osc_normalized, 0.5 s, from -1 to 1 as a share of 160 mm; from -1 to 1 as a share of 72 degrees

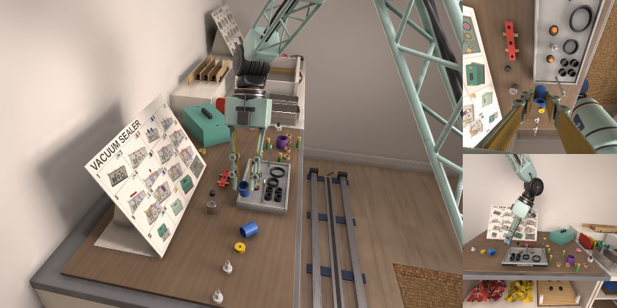R 496 -478 113, -6 40 -91, -100 5 9, 31. Base. Camera 387 225 674, 17 -82 -55, -97 -22 2

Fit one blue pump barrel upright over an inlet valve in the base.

[-0.136, -0.508, 0.021, 0.243, -0.064, 0.031, 1.00, 0.000, 0.000, 0.000]
